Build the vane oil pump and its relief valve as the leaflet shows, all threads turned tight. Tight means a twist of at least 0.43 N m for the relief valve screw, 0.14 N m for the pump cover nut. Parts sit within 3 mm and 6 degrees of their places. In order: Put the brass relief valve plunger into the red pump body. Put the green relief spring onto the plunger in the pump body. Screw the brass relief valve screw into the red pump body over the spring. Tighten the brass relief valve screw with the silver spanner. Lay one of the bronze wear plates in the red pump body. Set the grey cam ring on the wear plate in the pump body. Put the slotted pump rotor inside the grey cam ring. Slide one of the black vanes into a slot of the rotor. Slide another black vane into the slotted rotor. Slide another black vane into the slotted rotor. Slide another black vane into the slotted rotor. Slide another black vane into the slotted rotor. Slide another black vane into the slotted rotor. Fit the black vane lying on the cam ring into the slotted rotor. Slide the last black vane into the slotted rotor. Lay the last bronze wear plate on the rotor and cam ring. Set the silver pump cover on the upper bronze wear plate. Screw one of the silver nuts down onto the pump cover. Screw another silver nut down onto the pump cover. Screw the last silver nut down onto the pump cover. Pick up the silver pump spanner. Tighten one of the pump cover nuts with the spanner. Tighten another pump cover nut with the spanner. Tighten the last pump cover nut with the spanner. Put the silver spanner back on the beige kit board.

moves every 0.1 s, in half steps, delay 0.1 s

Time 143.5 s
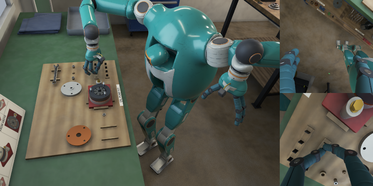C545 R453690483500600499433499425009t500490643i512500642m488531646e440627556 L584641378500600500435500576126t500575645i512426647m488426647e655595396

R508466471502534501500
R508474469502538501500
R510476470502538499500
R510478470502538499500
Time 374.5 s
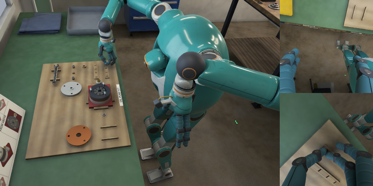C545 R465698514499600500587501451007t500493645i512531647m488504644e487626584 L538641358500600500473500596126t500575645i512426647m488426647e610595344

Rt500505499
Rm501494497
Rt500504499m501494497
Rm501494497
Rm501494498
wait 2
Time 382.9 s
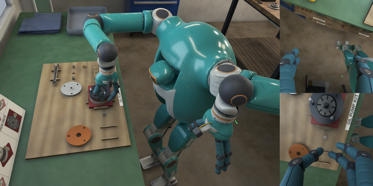C545 R476672415494600501592505540019t500484645i512531647m488511646e456624484 L560641338500600500457500590126t500575645i512426647m488426647e634595335

hold
hold
hold
hold
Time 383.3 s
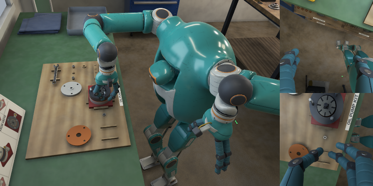C545 R476672415494600501592505540019t500484645i512531647m488511646e456624484 L560641337500600500457500590126t500575645i512426647m488426647e634595335

E496500
E477500
E446500
E417500
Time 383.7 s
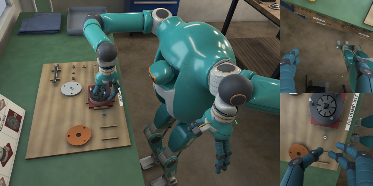C545 R476672415494600501592505540019t500484645i512531647m488511646e456624484 L560641337500600500457500590126t500575645i512426647m488426647e634595335

E403500
E413500
E441500
hold
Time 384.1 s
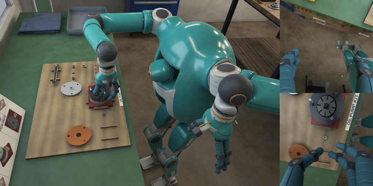C545 R476672415494600501592505540019t500484645i512531647m488511646e456624484 L560641337500600500457500590126t500575645i512426647m488426647e634595335

hold
hold
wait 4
Rt500493503i500506502m500507503
Rt500475506i500519504m500526506
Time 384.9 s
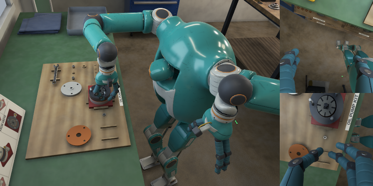C545 R476672415494600501592505540020t500484646i512531647m488511646e456624484 L560641337500600500457500590126t500575645i512426647m488426647e634595335

Rt500456504i500533502m500548504
Rt500449498i500535499m500550500
Rt500464495i500525497m500540495
Rt500478494i500515496m500523494
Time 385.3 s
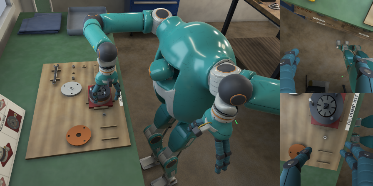C545 R476672415494600501592505540105t500438650i512564649m488558652e456624484 L560641337500600500457500590126t500575645i512426647m488426647e634595335

hold
Ri500503499m500505498
R497502496t500503500i500497500m500498500
R477518472500500498500t500504501i500497501m500498501
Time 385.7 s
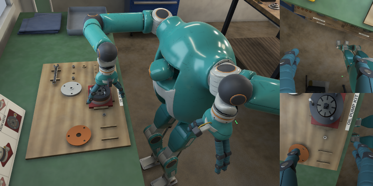C545 R476672415494600501592505540126t500425646i512574646m488573647e456624484 L560641337500600500457500590126t500575645i512426647m488426647e634595335

R452536443499498496500t500514504i500489503m500490503
R439544429499498496500t500503500i500499500m500499500
R437546428499498496500t500512503i500490502m500491502
R434546426497498496500t500495497i500502498m500503498
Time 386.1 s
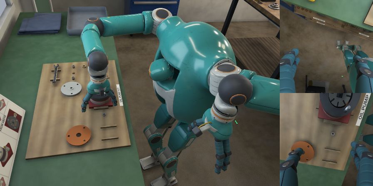C545 R466680403497600501591502541116t500434648i512567648m488567648e459628474 L560641337500600500457500590126t500575645i512426647m488426647e634595335

R437546428497498496500t500504501i500496501m500497501
R439544431497498496500t500493497i500505498m500504498
R442542433498496498500
R457528451
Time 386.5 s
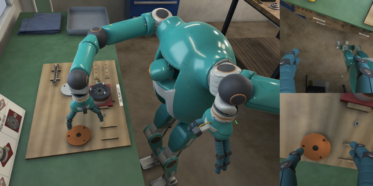C545 R452689388501600501591499542115t500433647i512566648m488567648e467632459 L560641337500600500457500590126t500575645i512426647m488426647e634595335

R482512477t500498499
hold
hold
R500502500
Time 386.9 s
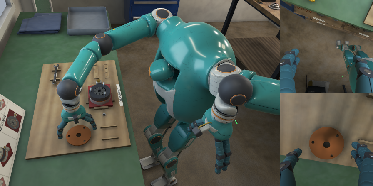C545 R448692384500600500590500543121t500430645i512569647m488569647e469632455 L560641337500600500457500591126t500575645i512426647m488426647e634595335

R500518500
R500534502
R501538504
R500530502
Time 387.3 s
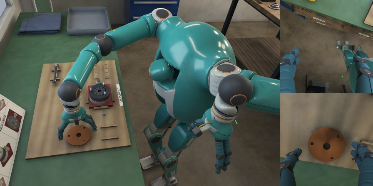C545 R448697384500600500590500543121t500430645i512569647m488569647e469635456 L560641337500600500457500590126t500575645i512426647m488426647e634595335

R500518500
hold
hold
hold
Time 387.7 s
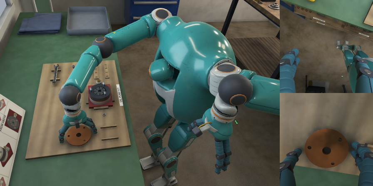C545 R448700384500600500590500543120t500431646i512568647m488568647e470636456 L560641337500600500457500590126t500575645i512426647m488426647e634595335

Rt500506500i500495500m500496500
hold
Ri500495500m500496500
Rt500503500i500495500m500496500
Ri500495500m500496500
Ri500495500m500496500
Rt500502500i500495500m500496500
Rt500503500i500495500m500496500
Rt500503500i500495500m500496500
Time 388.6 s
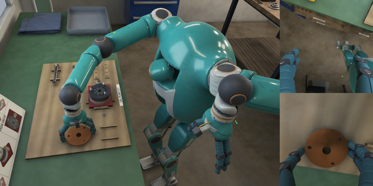C545 R448700384500600500590500543103t500438646i512558647m488560647e470636456 L560641337500600500457500590126t500575645i512426647m488426647e634595335

Rt500503500i500501500m500496500
Rt500498500i500501500m500496500
Rm500501500
Rt500512501i500489501m500492501
Rt500526501i500479501m500482501
Rt500536498i500472499m500473499
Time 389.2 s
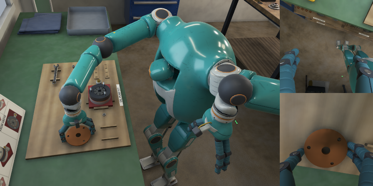C545 R448700384500600500590500543098t500440646i512556647m488556647e470636456 L560641337500600500457500590126t500575645i512426647m488426647e634595335

hold
Rt500535497i500472499m500473499
Rm500474499
R500496500
R500492500
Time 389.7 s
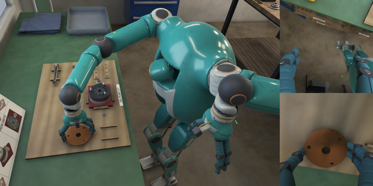C545 R448700384500600500590500543096t500442646i512555647m488555647e470636456 L560641337500600500457500590126t500575645i512426647m488426647e634595335

R500482502
R503470504
R505462519e480476528
R512456547
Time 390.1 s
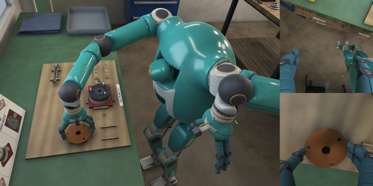C545 R449694386500600500590500543096t500442646i512555647m488555647e467633458 L560641337500600500457500590126t500575645i512426647m488426647e634595335

R518452570
R522452579
R523452583
R523452585
